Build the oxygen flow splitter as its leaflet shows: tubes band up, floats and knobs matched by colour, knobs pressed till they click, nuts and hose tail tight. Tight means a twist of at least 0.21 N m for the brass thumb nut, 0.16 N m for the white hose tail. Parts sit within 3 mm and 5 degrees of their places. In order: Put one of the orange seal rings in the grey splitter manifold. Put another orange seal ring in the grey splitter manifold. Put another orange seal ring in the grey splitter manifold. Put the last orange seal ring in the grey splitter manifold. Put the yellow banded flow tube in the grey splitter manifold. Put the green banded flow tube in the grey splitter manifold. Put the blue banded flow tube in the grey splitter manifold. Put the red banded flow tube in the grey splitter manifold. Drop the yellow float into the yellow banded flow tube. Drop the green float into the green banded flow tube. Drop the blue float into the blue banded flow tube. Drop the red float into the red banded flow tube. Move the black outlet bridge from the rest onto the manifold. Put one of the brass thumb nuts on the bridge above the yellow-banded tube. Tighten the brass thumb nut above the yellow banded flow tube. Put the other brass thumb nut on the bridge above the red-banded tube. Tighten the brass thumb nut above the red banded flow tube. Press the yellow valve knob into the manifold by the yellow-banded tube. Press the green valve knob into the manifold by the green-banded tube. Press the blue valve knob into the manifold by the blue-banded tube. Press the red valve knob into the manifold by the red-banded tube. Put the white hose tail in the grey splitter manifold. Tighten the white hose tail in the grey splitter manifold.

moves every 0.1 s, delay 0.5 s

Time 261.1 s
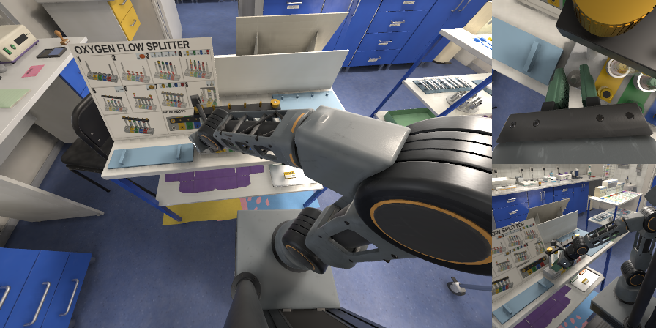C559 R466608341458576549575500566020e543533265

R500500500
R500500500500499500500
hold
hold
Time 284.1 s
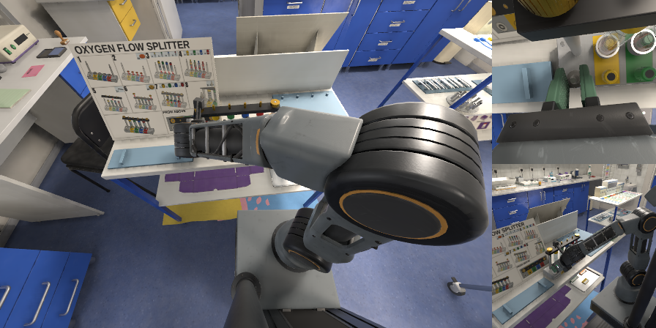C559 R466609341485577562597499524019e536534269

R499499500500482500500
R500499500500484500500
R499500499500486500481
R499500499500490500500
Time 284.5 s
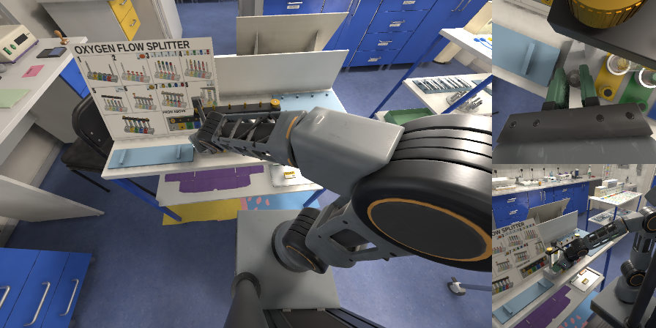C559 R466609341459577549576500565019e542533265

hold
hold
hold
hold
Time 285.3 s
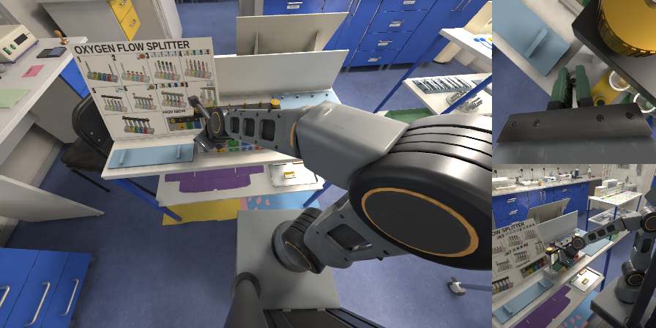C559 R466609341447577536556500583009e542533265

R500500500500515500500
R500500500500517500500
R500500500499518500500
R500501500499520501500
R501501500500522501500
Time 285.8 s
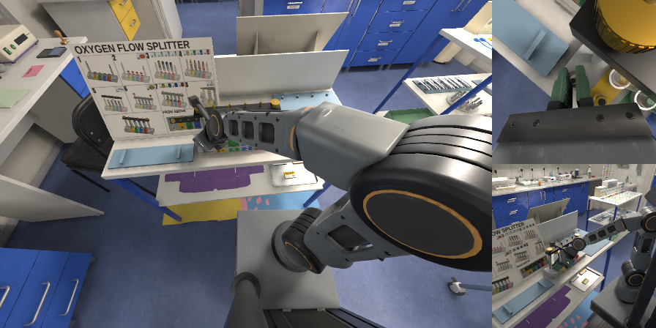C559 R466609341451577541563499578009e542533265

R501501500500528501500
R501500500500535501500
R501501500500541501500
R501501500500546501500
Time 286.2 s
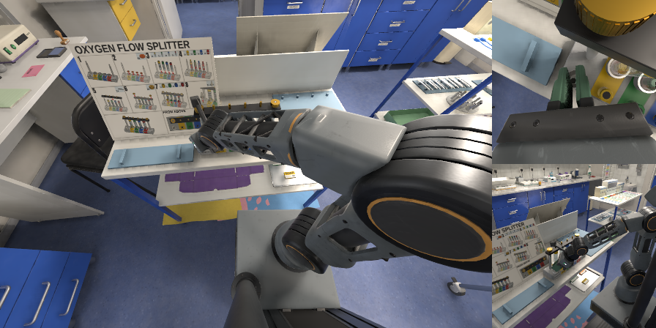C559 R466609341461577551579499562009e542533265

R501500500500549501500
R501500500500550501500
R501501499500550501500
R501501499501550501500
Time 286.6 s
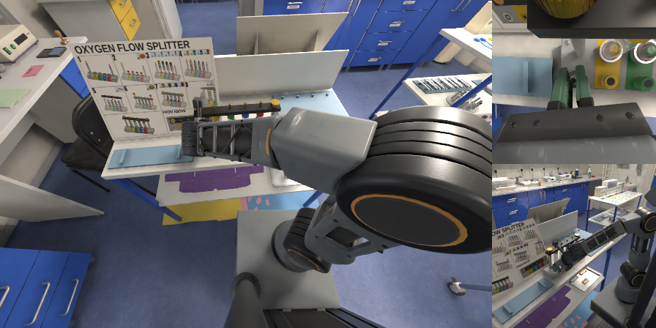C559 R466609341487576563598499522009e538533267

R501501499501550501500
R501501499501550501500
R500501499500546501500
R500501499500540501500
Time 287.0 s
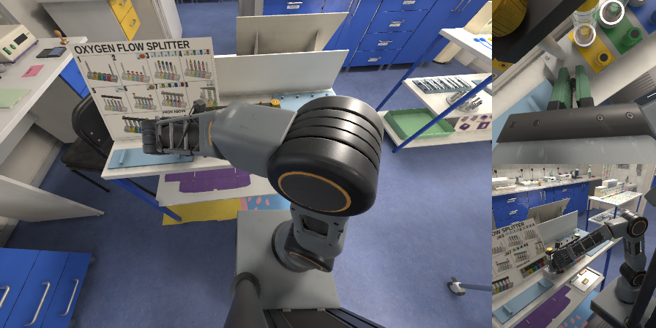C559 R467609341532576557588499453009e522537275

R500501499501527501500
R499501500500513501500
hold
hold
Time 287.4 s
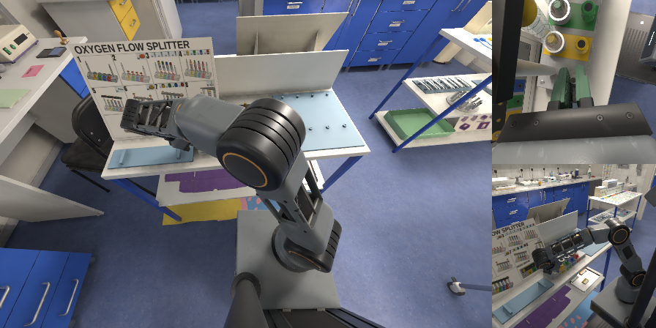C559 R467609341563576517527500404009e505547288

R500500500500500500500
hold
hold
hold
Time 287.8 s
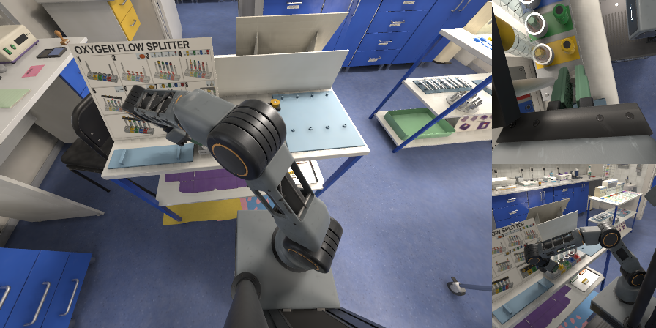C559 R467609341565576501502500400009e502551292

R500500500500500500510
hold
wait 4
R500500500500499500500
R500500500500492501500
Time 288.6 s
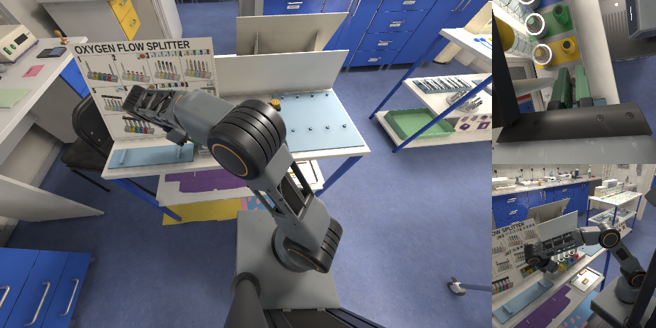C559 R468609341565576502502501400012e502551292

R499500500499483501500
R500500501500470500500
R500501501500458500500
R500500501500451500500
R499499501500450500500
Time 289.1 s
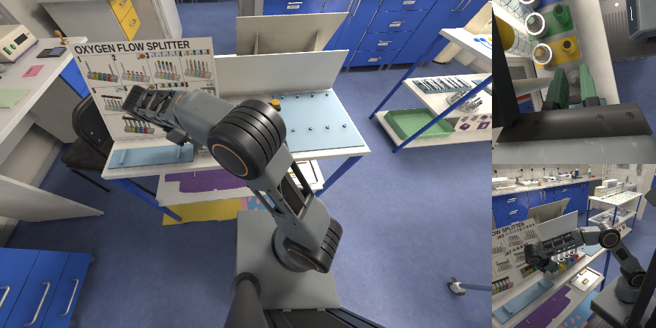C559 R467609341565576503503501400019e502551292

R499499501500450500500
R499499500500450500500
R498500500499451500500
R498500500499451500500
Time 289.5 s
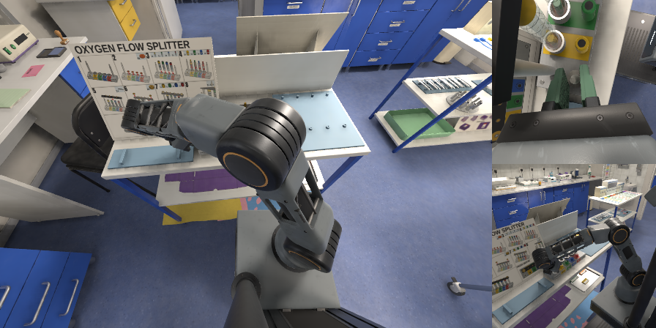C559 R467610341556576533550500414019e507545285

R499500500500453500500
R499500499500456500500
R498500500499461500500
R499499500499468500500
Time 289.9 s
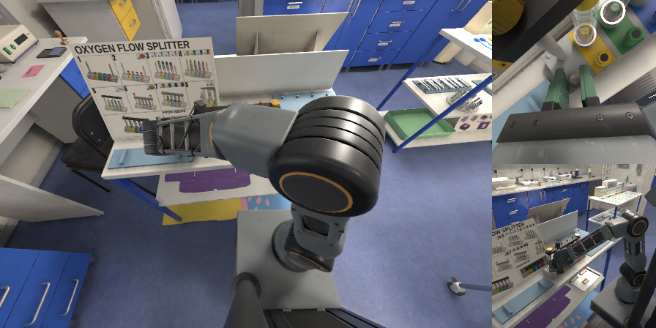C559 R467609341520576562595499470019e523537275

R499499500500474500500
R499499500500479500500
R500500500500481500500
R500500499500482500500
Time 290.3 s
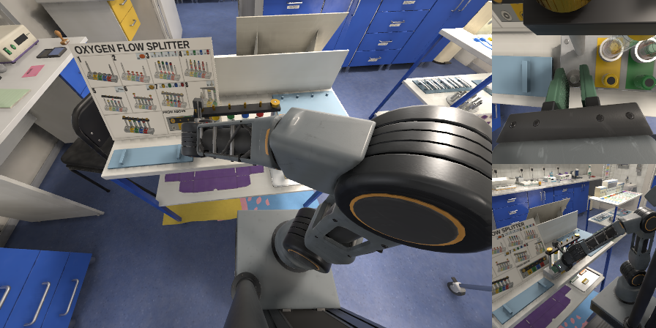C559 R466610341474577558591499542019e540533267

R499500499500483500500
R499500500500485500500
R499500500500489500481
hold
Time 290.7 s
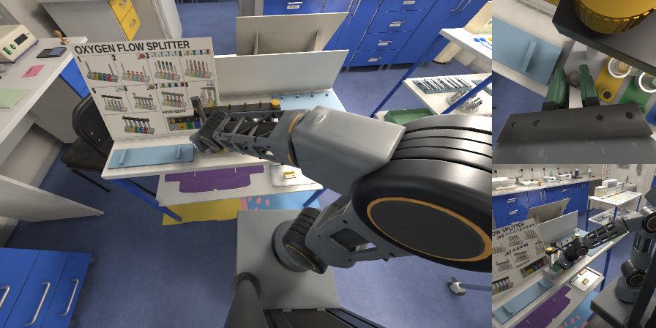C559 R466609341458577548575499566019e542533265

hold
hold
hold
hold
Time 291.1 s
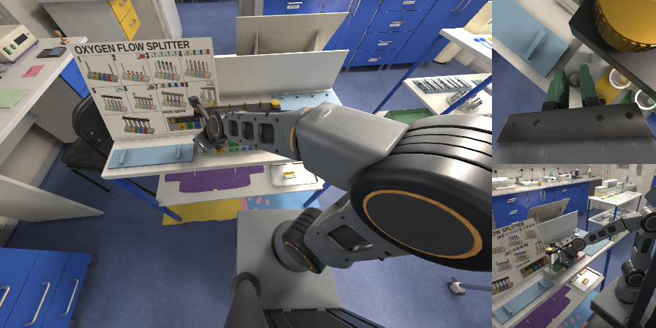C559 R466609341448577537557499582019e542533265

R500500500500502500500
R500500500500505500500
R500500500500510500500
R501500500500514500500
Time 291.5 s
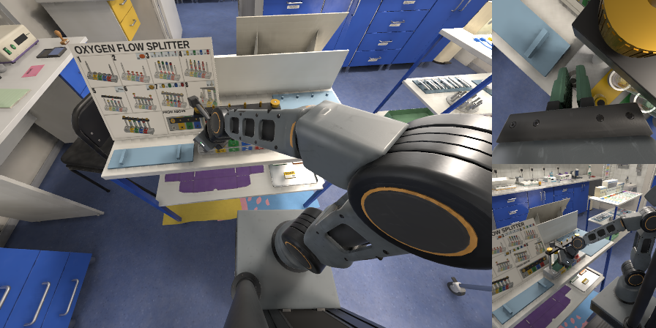C559 R466609341447577536556499583010e542533265

R501500500500516500500
R500500500499517501500
R500500499499519501500
R500500499500522500500
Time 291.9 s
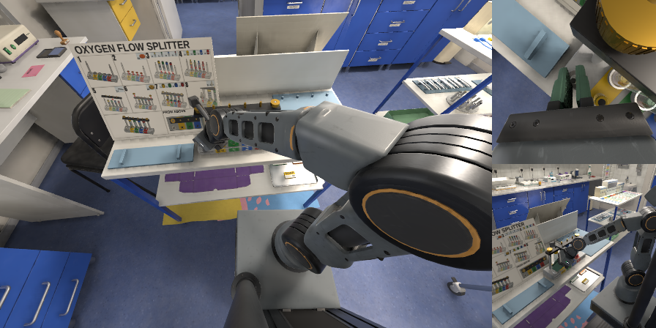C559 R466609341451577540562499578009e542533265

R501500500500526500500
R501500500500532501500
R501500500500539501500
R501500500500545501500
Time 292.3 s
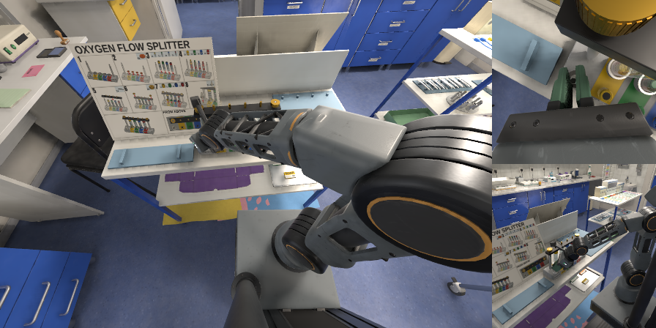C559 R466609341462577552580499560009e542533265

R501500500500548502500
R501500500501549502500
R501500499501550501500
R501500499501550501500
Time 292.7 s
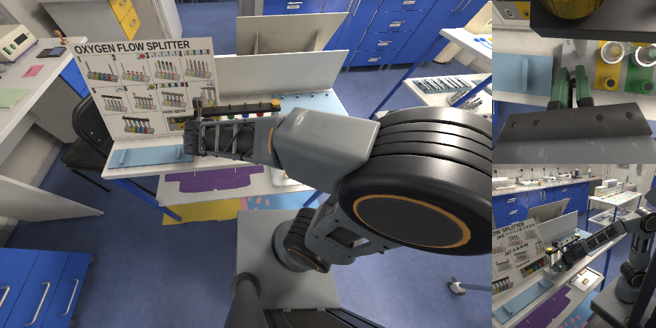C559 R466609341490576564598498518009e536534269

R501500499501550501500
R501501499501550501500
R500501499501548501500
R500501499501541501500
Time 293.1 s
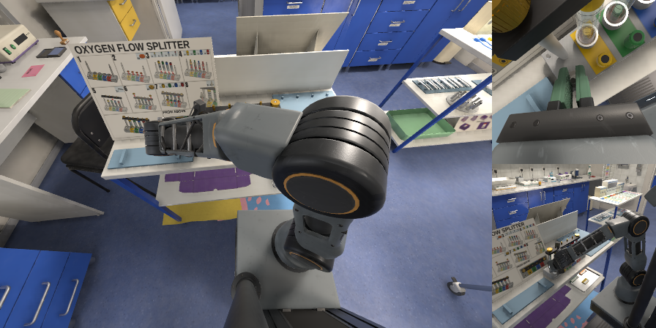C559 R467609341528576558590499457009e524536274

R500501499500531501500
R500501500500517501500
hold
hold
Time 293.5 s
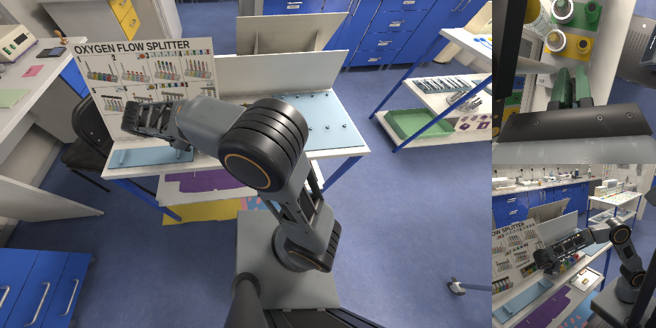C559 R467609341562576520530500405009e505547287

R499501500500500501510
hold
hold
hold
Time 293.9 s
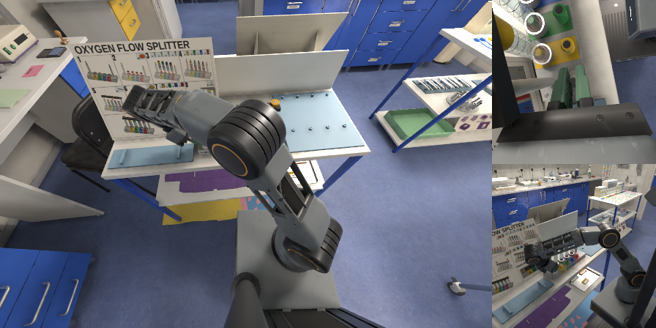C559 R467609341565576501502500400009e502551292

R500500500
hold
R500500500500499500500
R500500500500493500500
R500500501500484500500
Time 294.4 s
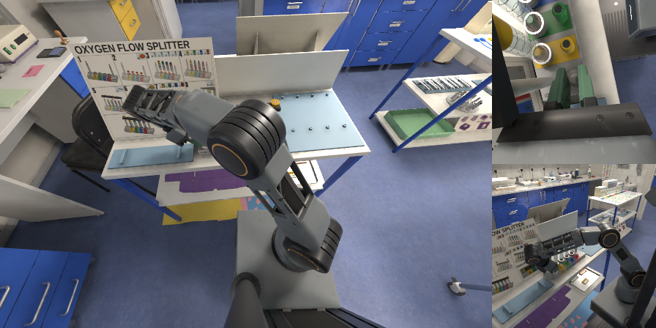C559 R467609341565576501501500400019e502551292

R501499501500471500500
R500500501500459500500
R500499501500452500500
R499499501500450500500
R499500501500450500500
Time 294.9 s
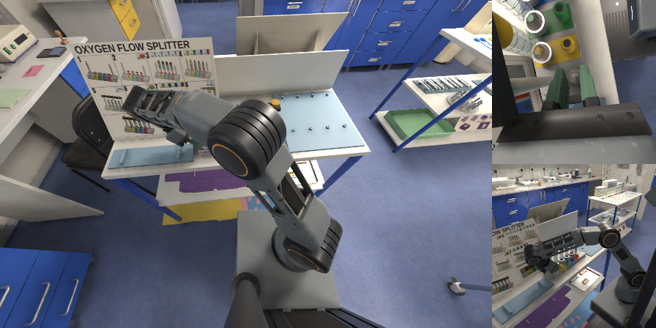C559 R467610341564576506509500400019e503549290

R499500500500450500500
R499500500499450500500
R499499500499451500500
R498500500500453500500
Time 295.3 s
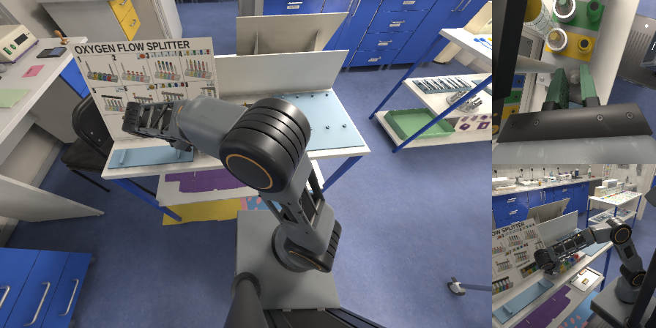C559 R467610341553576537556500417019e510543283

R498500499500455500500
R498500499499460500500
R499499500499468500500
R499499500500474500500
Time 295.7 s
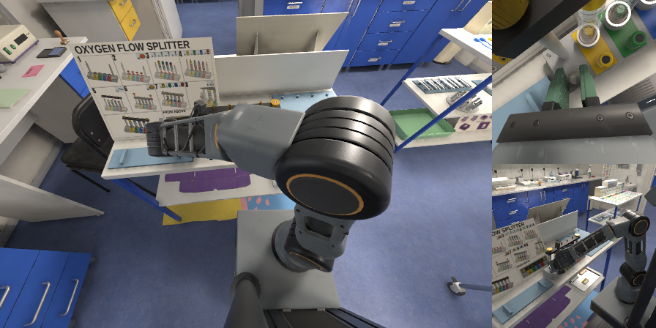C559 R467610342515576563597499477019e526535273

R499500500500478500500
R500500500500481500500
R500500500500482500500
R499499499500483500500
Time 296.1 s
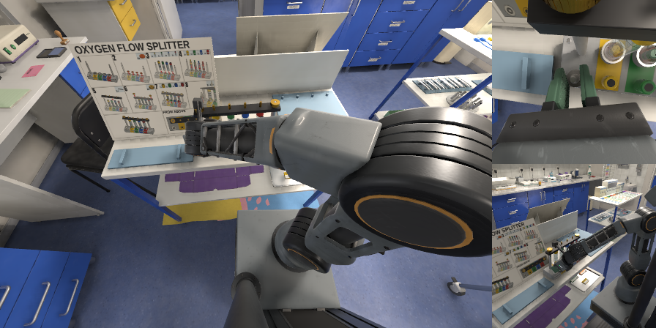C559 R466610341471577557589499546019e541533266

R499500499500485500500
R499500500500488500481
hold
hold
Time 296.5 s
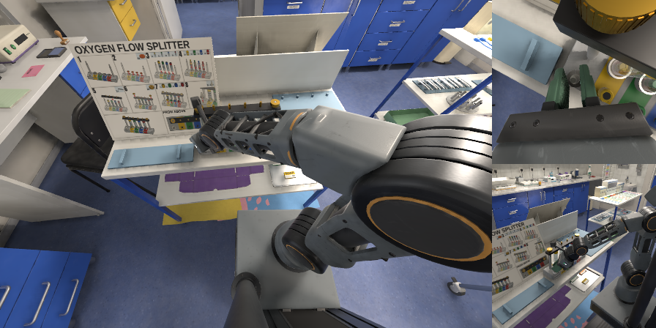C559 R466610341457577547573499568019e542533265

hold
hold
hold
R500500499500502500500
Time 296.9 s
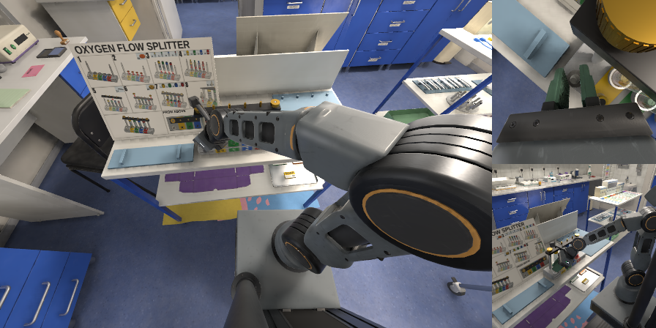C559 R466609341447577536556499583019e542533266

R500500500500505500500
R501500500500509500500
R501500500500514500500
R501500500500517500500
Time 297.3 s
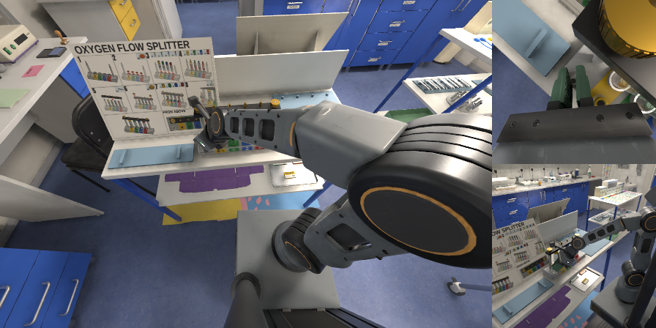C559 R466609341447577536556499583010e542533266

R501500499499517500500
R501500499499518500500
R501500499500521501500
R501501499500525501500
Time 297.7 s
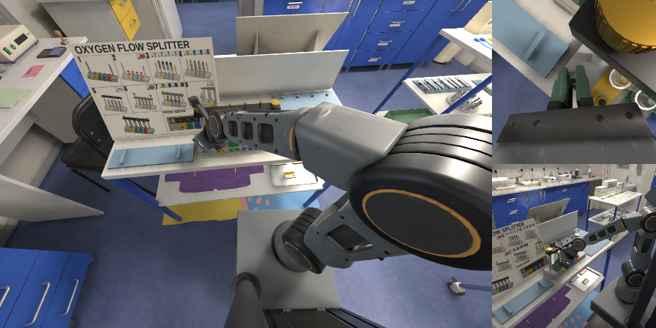C559 R466609341450577540562499579009e542533265

R501500500499532501500
R501500500499538500500
R501500500500544500500
R501500500501548501500
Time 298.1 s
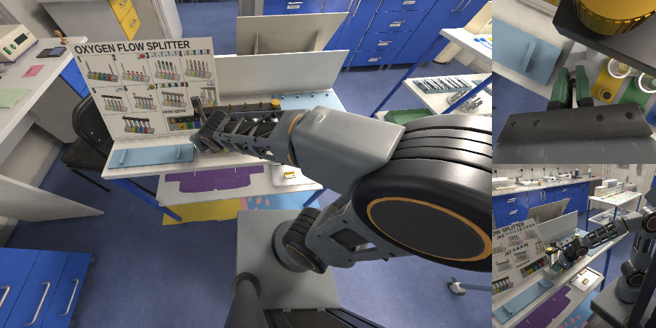C559 R466609341462577551579499561009e542533265

R501500500501550501500
R501500499500550502500
R501501499501550502500
R501501499501550501500
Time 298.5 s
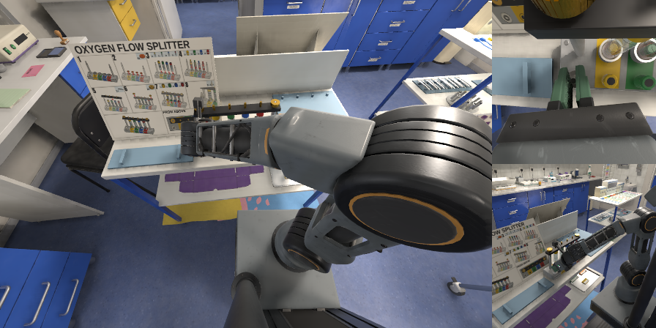C559 R466609341488577563598499520009e536534268

R501501499500550501500
R500501499500549501500
R500501499500542501500
R499501499500533500500
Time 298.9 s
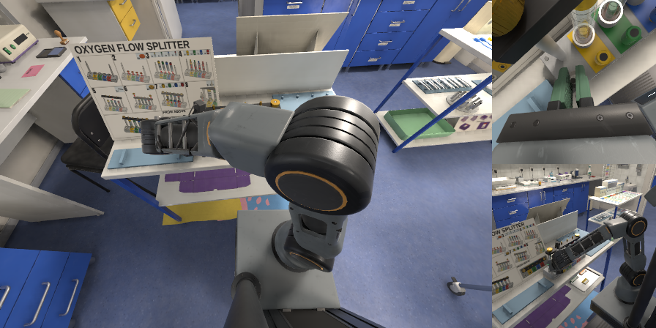C559 R467609341537576553582499443009e516540279

R499501500500518500500
R499501500500506501500
hold
R499501500500500501500
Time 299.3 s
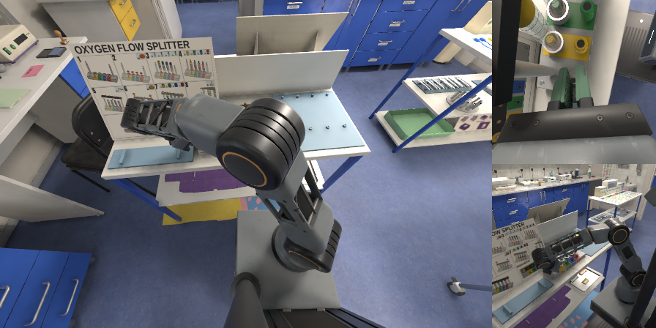C559 R467609341561576521532500405009e505547287

hold
R499501500500500501526
hold
hold
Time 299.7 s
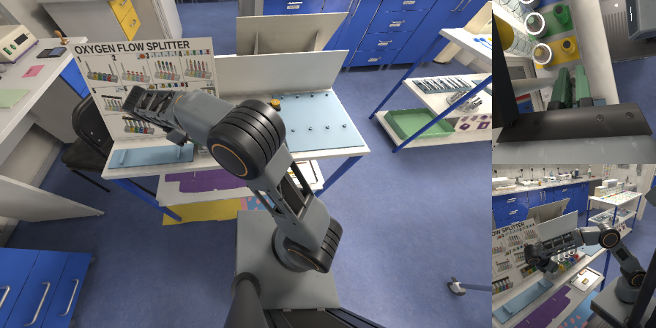C559 R467609341565576502502500400009e502551292

hold
hold
hold
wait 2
R500500500499498500500
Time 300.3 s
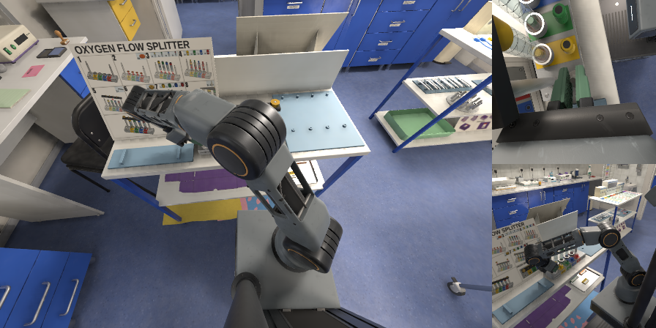C559 R467609341565576502502501400013e502551292

R500499500499493500500
R500499500500485500500
R501499500500475500500
R500499501500467500500
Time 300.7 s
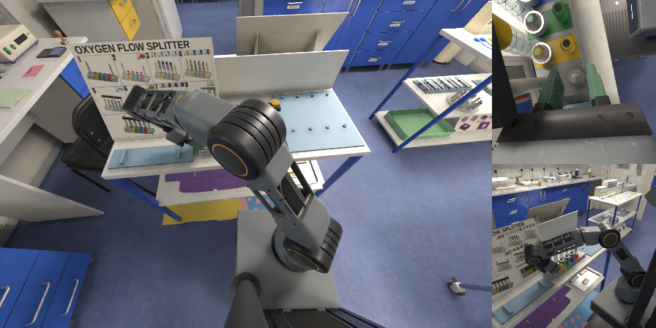C559 R467610341565576502502501400035e502551292

R500498501500463500500
R499498501500463500500
R499499501500464500500
R499500501500464500500
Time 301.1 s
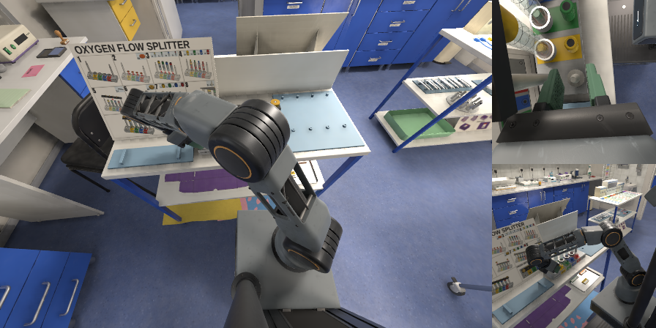C559 R467609341564576511517500402035e503549290

R500501500499463501500
R500502501497463502500
R500504502494464502500
R499505502493464501500
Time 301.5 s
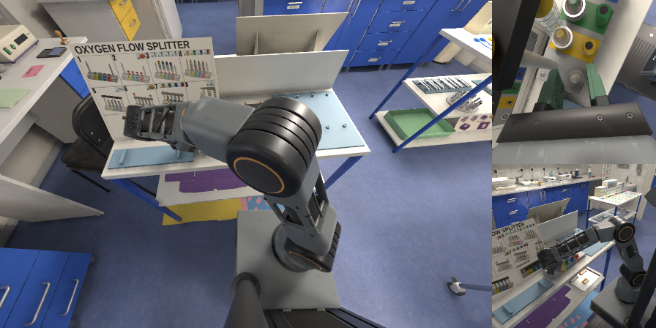C559 R467609341546576545570500428035e513541280

R498506502492465501500
R498506502492466500500
R498506502494468499500
R498504501496471499500
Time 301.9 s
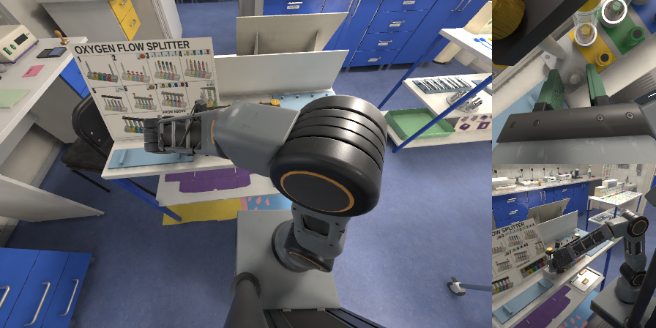C559 R467610342520578559595499469035e523537275

R498502500497477499500
R498501500499483500465
R499501500500490500500
hold
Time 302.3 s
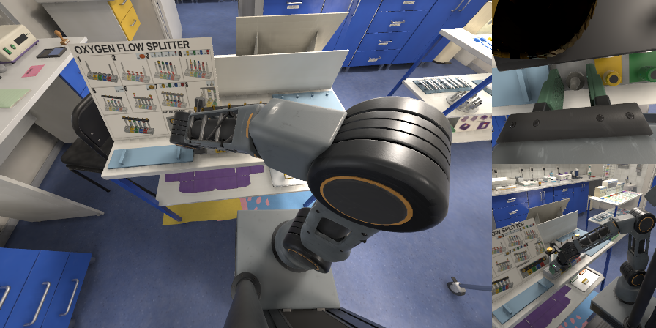C559 R466613343488585551597499524035e534534271

hold
hold
hold
hold
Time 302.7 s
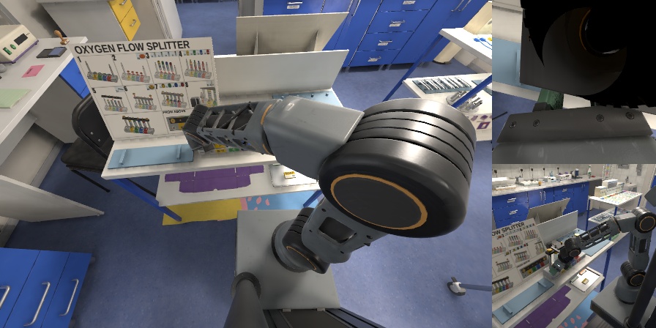C559 R465613343476586545587499548035e535534270

hold
hold
hold
R501500500499507500500
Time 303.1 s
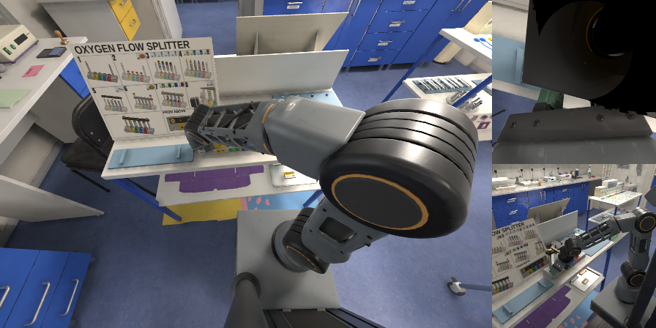C559 R465613343476586545587499549030e536534270

R501500500499514500500
R501500500500517500500
R501500500500517500500
R501500499500517500500
R501500499500516500500
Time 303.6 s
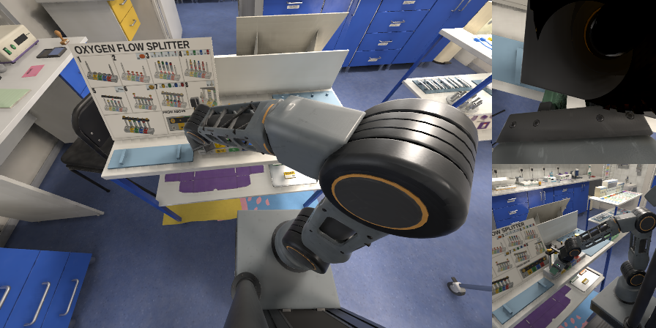C559 R465613343476586545588499548025e535534270

R501500499500516500500
R501500499500517500500
R501500499499517500500
R501500499499517500500
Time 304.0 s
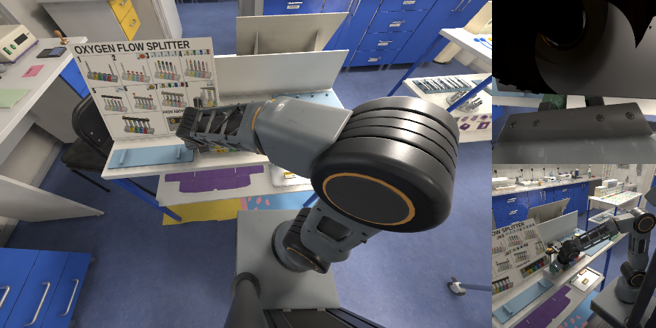C559 R466613343488586549597499525025e533534271

R501500499500517500500
R501500499500516500500
R501500499500511500500
R500500499
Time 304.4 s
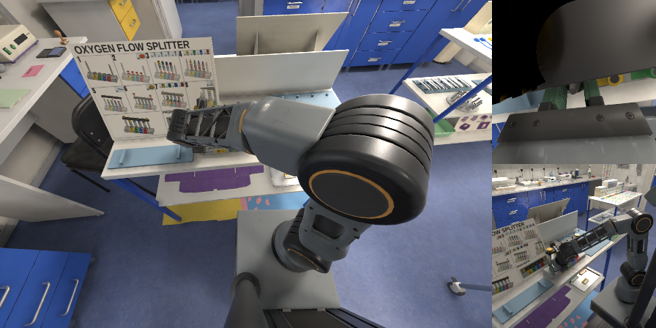C559 R467613343500586551600499501025e530535273

hold
hold
R500500499500501500510
hold
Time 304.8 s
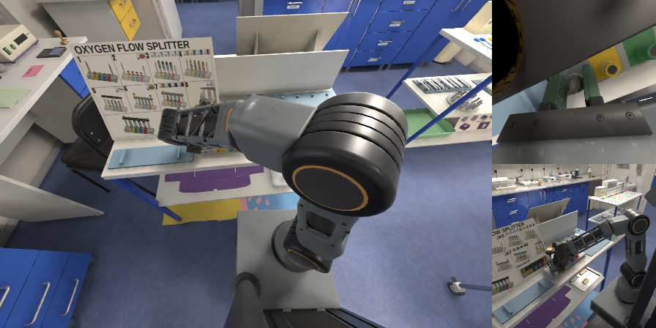C559 R467613343511586549598499478025e526536275

hold
hold
hold
hold
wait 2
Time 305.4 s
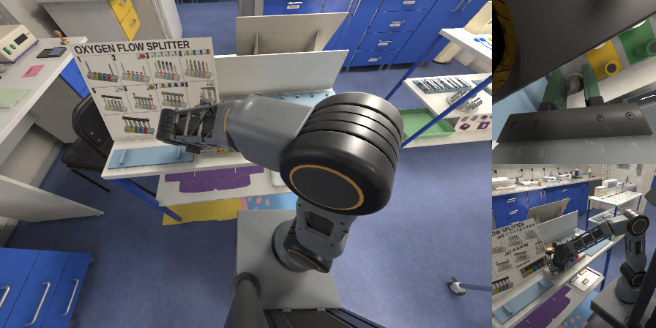C559 R467613343512586549597499477033e526536275

R499491497
R498482493
R498475489
R498472487
R498468483
R498466479
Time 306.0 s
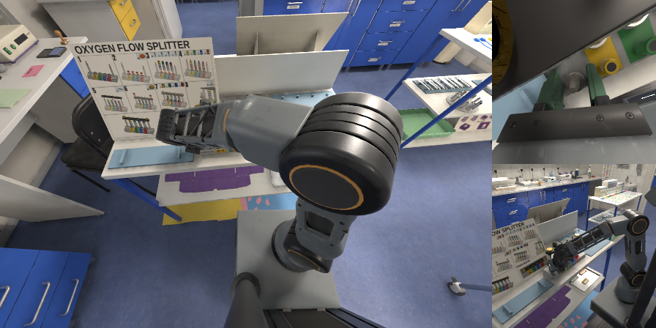C559 R467612342512586549597499477035e526536275

R499463473
R499460469
R499459467499500500500
R499459468
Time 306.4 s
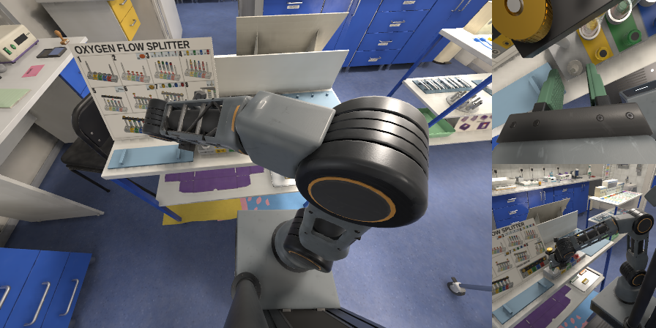C559 R466602338512586549597499477035e529535272

R499462471
R499467475
R499476482500500500500
R499484488
